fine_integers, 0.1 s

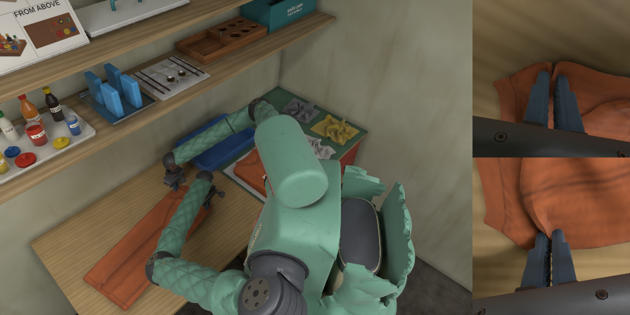R 656 -527 16, 1 0 -100, 35 94 0, 4. L 460 -446 17, 0 -1 -100, 34 94 -1, 7. Base. Camera 94 573 1440, 15 -69 -71, -98 -21 0
65649,-52701,1634,5532,30858,15,426,46031,-44646,1682,-5490,-30908,97,688,0,0,0

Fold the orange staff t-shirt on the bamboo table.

65701,-52561,1531,5542,30896,-57,0,46081,-44305,1507,-5493,-30920,112,427,4,-2,3
